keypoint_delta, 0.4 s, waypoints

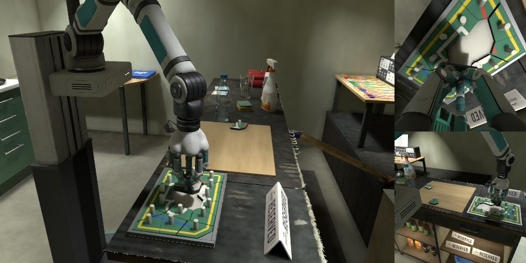R -22 423 697, -1 100 1, 95 1 -30, 6, tips 0 -11 145, 11 -3 145, 7 9 145, -6 9 145, -9 -3 145. Base. Camera 505, 0 38 93, 100 0 0

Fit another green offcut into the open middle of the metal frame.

R501527489490501501512501495t500521485i471510476m482476477r518474475l529509476 B500500500
